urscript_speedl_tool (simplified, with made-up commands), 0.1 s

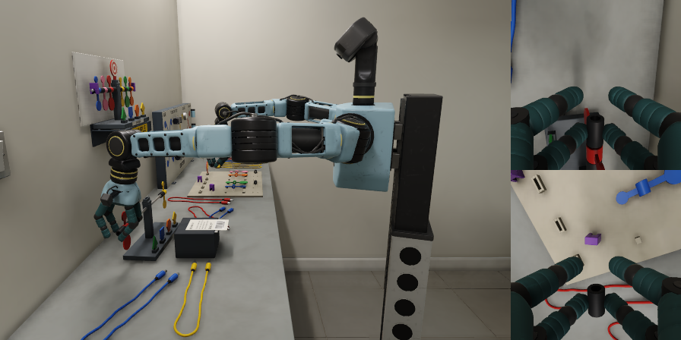R -170 327 1464, -19 98 9, 89 21 -41, 20, tips 19 -18 131, 19 18 131, -19 14 133, -19 -13 132. L -338 351 803, -21 98 3, -98 -21 8, 20, tips 19 18 131, 19 -18 131, -19 -14 133, -19 13 132. Base. Camera 470, 0 24 97, 100 0 0

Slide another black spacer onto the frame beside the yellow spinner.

right: speedl(in_tool([0.000, 0.000, 0.000, 0.00, 0.00, 0.00]), a=5)
right: rq_move(210)
right: set_thumb([0.000, 0.000, 0.000])
right: set_index([0.000, 0.000, 0.000])
right: set_middle([0.000, 0.000, 0.000])
right: set_ring([0.000, 0.000, 0.000])
left: speedl(in_tool([-0.062, 0.007, -0.003, 0.00, 0.00, 0.00]), a=5)
left: rq_move(209)
left: set_thumb([0.000, 0.000, 0.000])
left: set_index([0.000, 0.000, 0.000])
left: set_middle([0.000, 0.000, 0.000])
left: set_ring([0.000, 0.000, 0.000])
set_base([0.000, 0.000, 0.00])
